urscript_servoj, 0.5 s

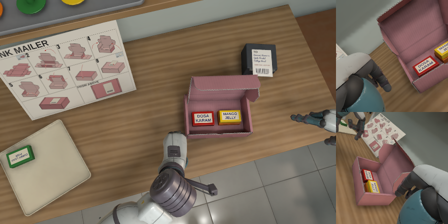R joints 105 78 -66 123 88 -51 5, 656 -278 197, 15 13 -98, 75 63 20, 79, tips 21 -10 153, 21 126 154, 8 55 93. L joints 104 53 -66 120 59 -79 48, 716 155 154, 1 0 -100, -97 25 -1, 48, tips 21 -11 153, 21 -105 155, 9 -55 93. Torso joints 383. Camera 619 225 1007, 26 -10 -96, -29 -96 2
servoj([1.8361, 1.3642, -1.1521, 2.1440, 1.5327, -0.8829, 0.0912]) # right
rq_move(85) # right
set_thumb([0.021, -0.010, 0.153]) # right
set_index([0.021, 0.126, 0.154]) # right
set_middle([0.008, 0.055, 0.093]) # right
servoj([1.8217, 0.9269, -1.1459, 2.0866, 1.0212, -1.3775, 0.8435]) # left
rq_move(152) # left
set_thumb([0.021, -0.011, 0.153]) # left
set_index([0.021, -0.105, 0.155]) # left
set_middle([0.009, -0.055, 0.093]) # left
set_torso([0.383])

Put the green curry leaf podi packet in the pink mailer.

servoj([1.8366, 1.3627, -1.1524, 2.1431, 1.5319, -0.8854, 0.0919]) # right
rq_move(84) # right
set_middle([0.008, 0.055, 0.092]) # right
servoj([1.7837, 1.1259, -1.0911, 1.9733, 1.1252, -1.2587, 0.6508]) # left
set_thumb([0.021, -0.012, 0.153]) # left
set_index([0.021, -0.104, 0.155]) # left
